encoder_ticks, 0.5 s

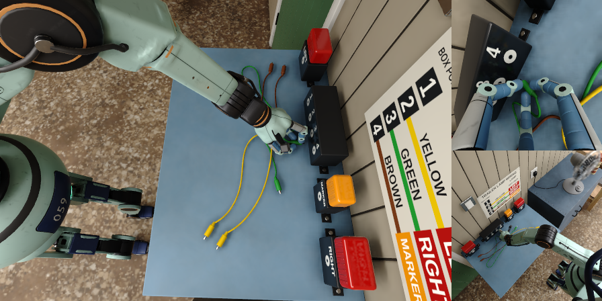R joints -21 54 88 -117 23 -44, 675 192 15, 71 -6 -70, -70 5 -71, 14, tips 0 -16 145, 13 6 144, -13 6 144. Torso joints 285. Base. Camera 491 -103 628, -1 39 -92, 100 4 0
1805,2657,3045,719,2310,1542,14,0,-16,145,13,6,144,-13,6,144,285,0,0,2048

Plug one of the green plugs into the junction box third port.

1806,2666,3040,709,2311,1552,0,0,-10,143,4,2,141,-5,2,141,285,0,0,2048
